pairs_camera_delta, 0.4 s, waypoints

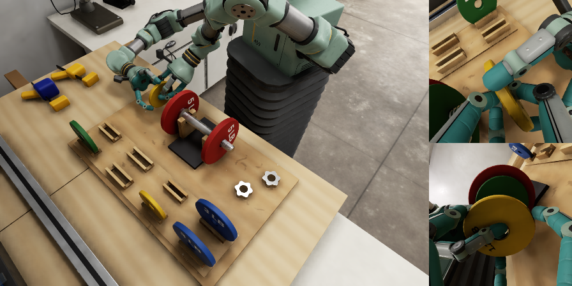R -189 -170 904, 74 57 -36, -3 57 82, 97, tips 0 -59 147, 48 28 147, -48 28 147. L -183 -160 892, -66 69 29, -60 -72 34, 7, tips 0 11 144, -13 8 136, 7 -5 142. Base. Camera 738, 1 -59 -81

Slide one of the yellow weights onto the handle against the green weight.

R: position x=+0 y=+0 z=+0 grip=-19 thumb thumb_x=+0 thumb_y=+33 thumb_z=-5 index index_x=-40 index_y=-23 index_z=-11 middle middle_x=+39 middle_y=-23 middle_z=-11 | L: position x=+0 y=+2 z=+2 rotation rx=+0.1 ry=+0.0 rz=+0.0 grip=-1 thumb thumb_x=+0 thumb_y=+4 thumb_z=+0 index index_x=+3 index_y=-2 index_z=+1 middle middle_x=-4 middle_y=-2 middle_z=+1 | base forward=+0 left=+0 turn_left=+0.0
